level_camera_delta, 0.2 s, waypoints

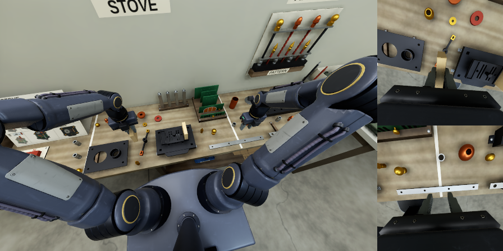R 326 615 374, -1 100 0, 98 1 20, 38. L -294 564 321, -1 100 0, 94 1 34, 20. Base. Camera 755, 0 85 53, 100 0 0

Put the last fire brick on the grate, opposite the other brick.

R500500500500500500500 L563495507500507500481 B500500500
